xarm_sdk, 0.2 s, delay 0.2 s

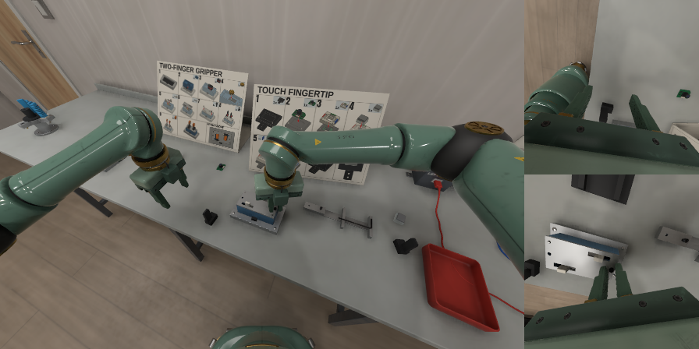R 438 -38 71, -1 1 -100, 11 -99 -1, 14. L 463 241 102, 0 0 -100, 92 -38 0, 66. Base. Head 0 48. Camera 173 0 503, 67 0 -75, 0 -100 0
right.set_servo_cartesian([437.5, -38.0, 71.2, -179.5, 0.3, 6.5])
right.set_gripper_position(109)
left.set_servo_cartesian([462.8, 240.6, 101.9, 180.0, -0.1, 67.4])
left.set_gripper_position(513)
base.move(0.0, 0.0, 0.0)
head.move(-0.1, 48.2)

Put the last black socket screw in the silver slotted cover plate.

right.set_servo_cartesian([442.9, -68.2, 106.3, -180.0, 0.0, -1.3])
head.move(0.0, 48.2)
